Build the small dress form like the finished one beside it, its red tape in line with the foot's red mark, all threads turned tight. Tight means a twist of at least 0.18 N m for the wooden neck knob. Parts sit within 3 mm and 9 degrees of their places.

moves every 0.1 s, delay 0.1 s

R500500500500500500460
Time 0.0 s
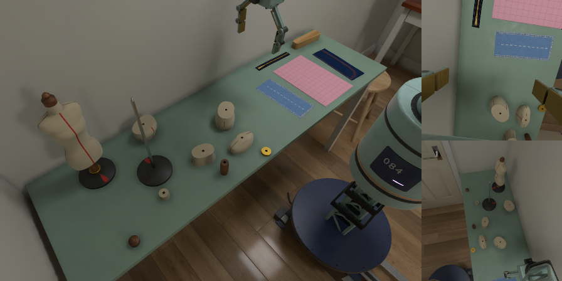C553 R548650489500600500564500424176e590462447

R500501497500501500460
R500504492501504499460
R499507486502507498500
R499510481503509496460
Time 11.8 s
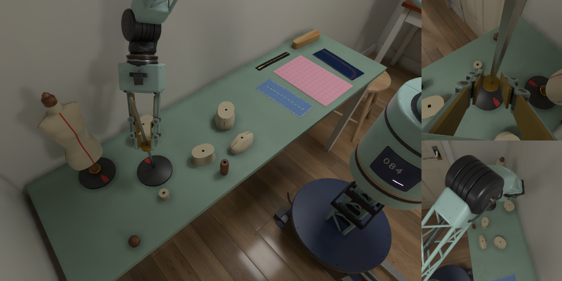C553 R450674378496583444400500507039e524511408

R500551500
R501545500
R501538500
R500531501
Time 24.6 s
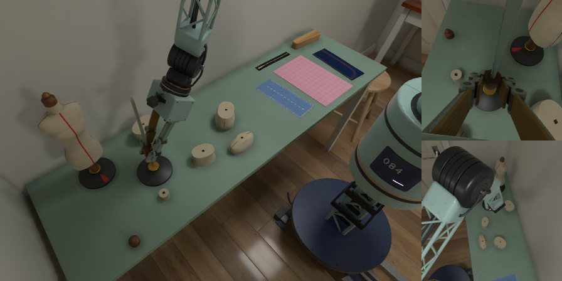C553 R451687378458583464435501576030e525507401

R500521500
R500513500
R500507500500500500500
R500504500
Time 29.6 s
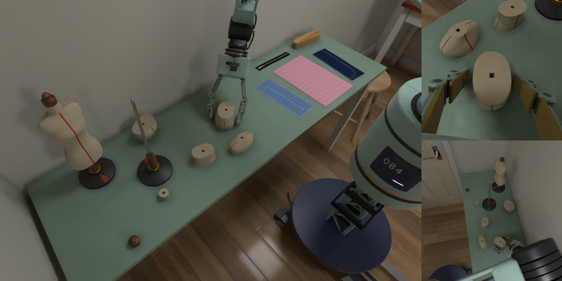C553 R517705441485583446404500527103e551520469

hold
R500500500
hold
R500500500500500500465
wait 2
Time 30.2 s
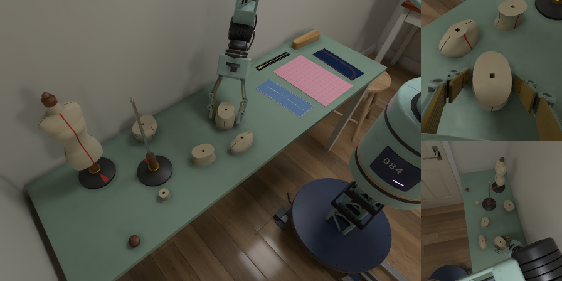C553 R517705441485583446404500527098e551520469

hold
hold
hold
hold
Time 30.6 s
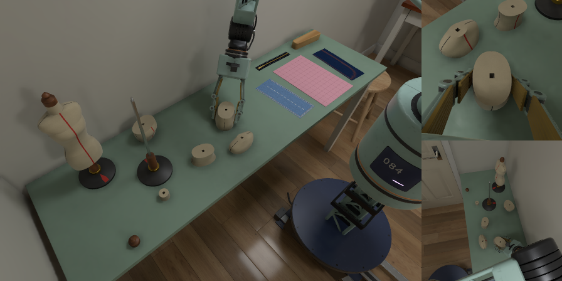C553 R517705441485583446404500527080e551520469

R500495500
R499489499500499500500
R498480495500495500500
R497473491500491500500
R496469486500486499500
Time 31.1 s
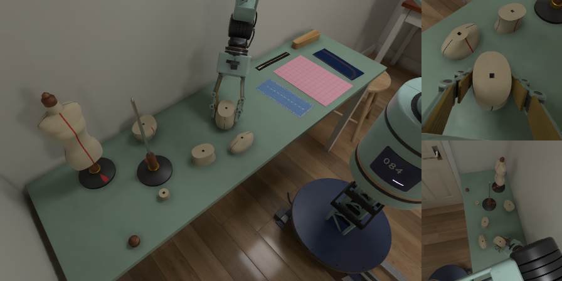C553 R517700439487583446403500523080e551514465

R494468482500483499500
R493470480499481499500
R493472479499480500500
R494474480499481500500
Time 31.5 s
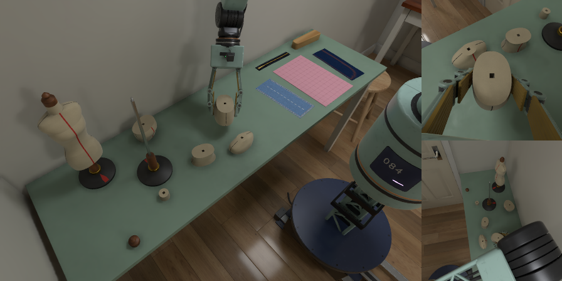C553 R515686432501583445400500499080e548505453

R494475480499481500500
R493476480499481500500
R493477479499481499500
R493476480499481499500
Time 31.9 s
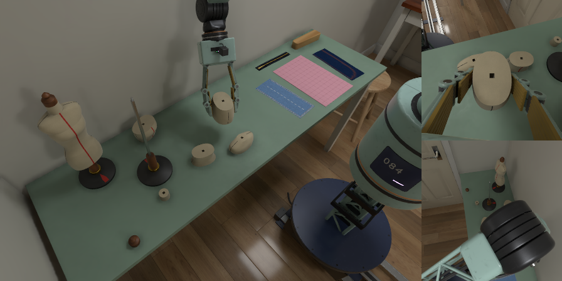C553 R512676424516583447404500471080e544500440

R493476481499481500500
R492476481499481500500
R492477481499481499500
R492476482500481499500
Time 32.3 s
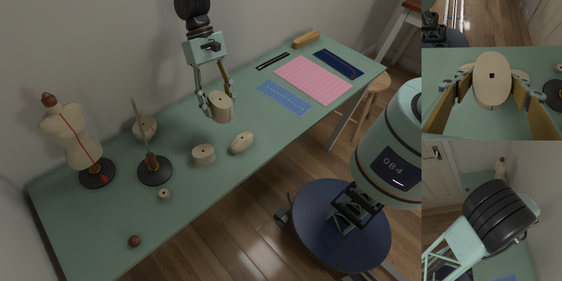C553 R509666416530583453416500446080e541495427

R492477482500481500500
R491476483500481500500
R490477483499481499500
R490476483499481499500
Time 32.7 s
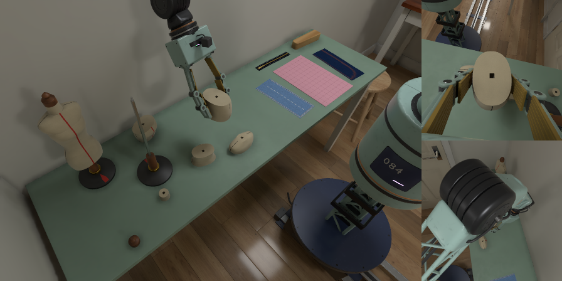C553 R506656408542584464434500424080e539492414

R490477484499481499500
R489476485500481500500
R488477486500481500500
R488476486500481499500
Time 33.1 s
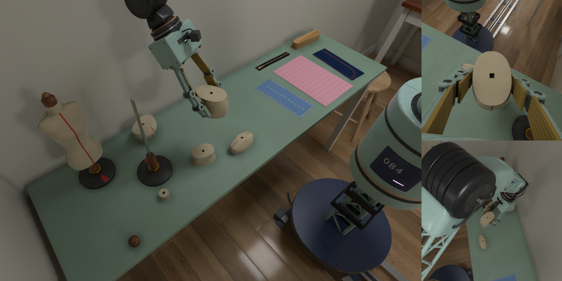C553 R501646402550583477458500409080e537489401

R486476487500481499500
R485477489500481499500
R485477490500481499500
R483477491500481500500
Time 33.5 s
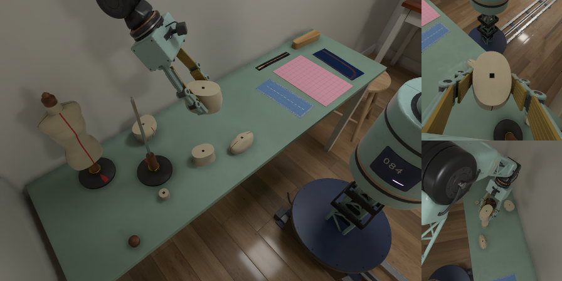C553 R495636397555583492485500401080e536488390

R481476492500481500500
R479476495500481500500
R477477497501481500500
R475477499501481499500
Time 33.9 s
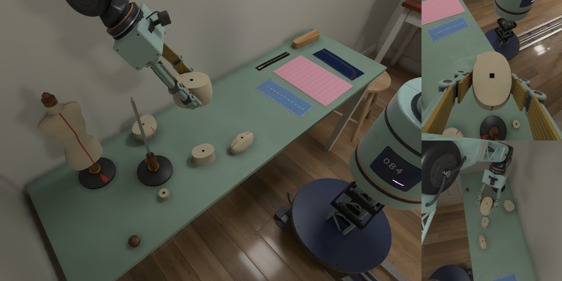C553 R487626394555583507513500401080e536487381

R474476498501481499500
R471475498500481500500
R471475496501481500500
R471476494501484500500
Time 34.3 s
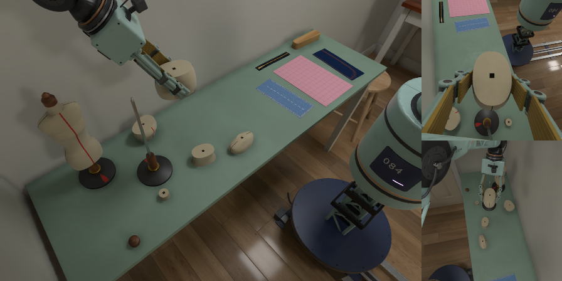C553 R475615393551583521540499408080e535488373

R473480492501487500500
R479485492500492500500
R486491492500496501500
R493497495
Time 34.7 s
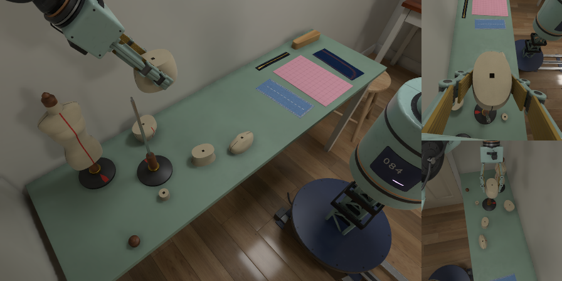C553 R465608390547583530554499416080e533490368

hold
R500500500500500500500
hold
R499500499
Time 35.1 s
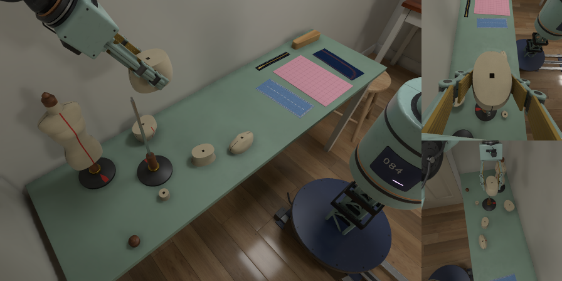C553 R464607389547583530554500416080e533490368

R495500496
R489500491
R482501485
R478501482
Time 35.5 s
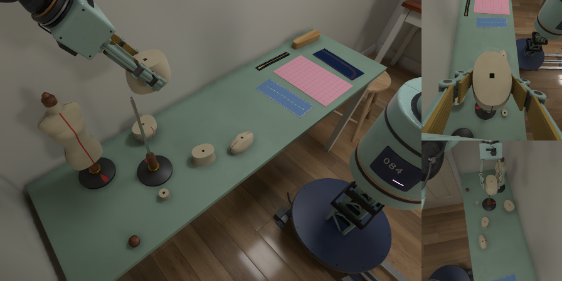C553 R461607386547583530554500416080e531494366

R478502482
R480503484
R486505489
R492506493
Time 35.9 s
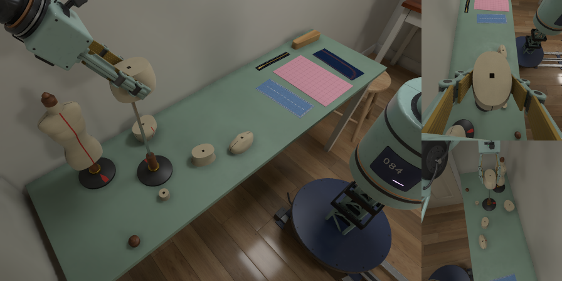C553 R452608379547583530554500416080e525504362

R497508498
R498508500
R500509500
R500508500
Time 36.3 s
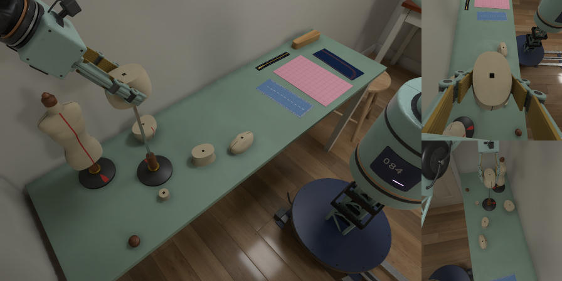C553 R451611378547583530554500416080e524506362

R500507500
R500505500
R500504500
R500504500
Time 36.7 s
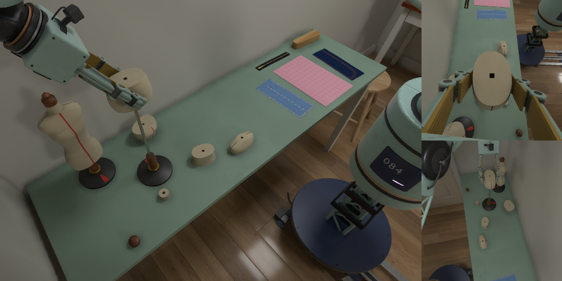C553 R451614378547583530554500416080e523507361

R500503500
R500503500
hold
hold
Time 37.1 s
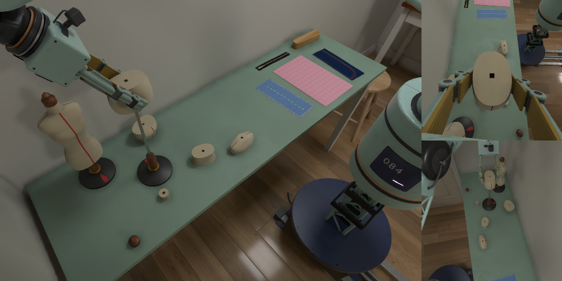C553 R451616378547583530554500416080e523507361

hold
R500505500
R500512500
R500522500
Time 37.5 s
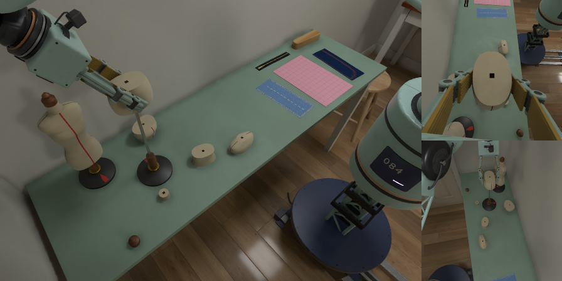C553 R451618378547583530554500416080e522508362

R500529500
R500538500
R500546500
R500552500
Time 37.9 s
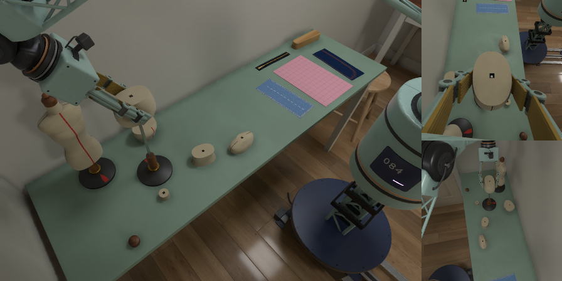C553 R451634378547583530554500416080e519515361

R500555500
R500557500
R500557500
R500553500
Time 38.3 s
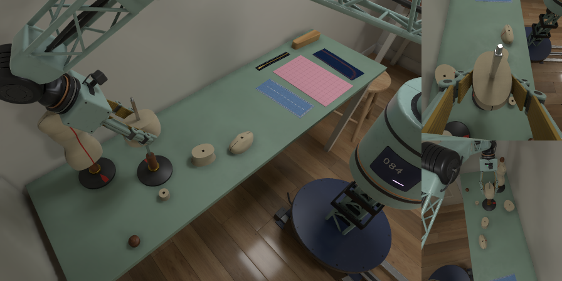C553 R451657378548582530554500416080e513529361

R500548500
R500540500
R500532500
R500522500
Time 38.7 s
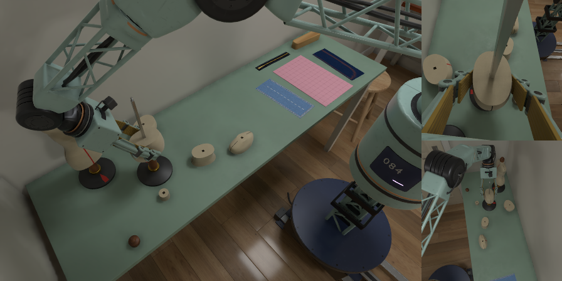C553 R451675378548583530554500416080e509540360

R500515500
R500508500
R500504500
hold
